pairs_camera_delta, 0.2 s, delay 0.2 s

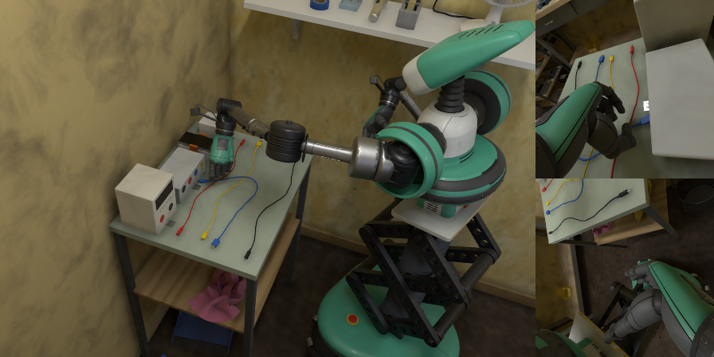R 364 -116 1600, 5 84 -54, -66 44 61, 96, tips 15 -12 123, 21 106 124, 4 106 125, -13 107 122, -28 104 102. L -182 -17 1566, -27 69 68, -5 -71 70, 9, tips 18 -30 106, 18 -64 107, 6 -44 74, -10 -41 66, -22 -39 60. Base. Camera 1901, 6 -73 -68

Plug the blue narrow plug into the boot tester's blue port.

R: position x=+0 y=+0 z=+0 | L: position x=-1 y=+1 z=+1 rotation rx=+0.1 ry=-0.4 rz=-0.2 grip=+1 thumb thumb_x=+0 thumb_y=+0 thumb_z=+0 index index_x=+0 index_y=+0 index_z=+0 middle middle_x=+0 middle_y=+0 middle_z=+0 ring ring_x=+0 ring_y=+0 ring_z=+0 little little_x=+0 little_y=+0 little_z=+0 | base forward=+0 left=+0 turn_left=+0.0
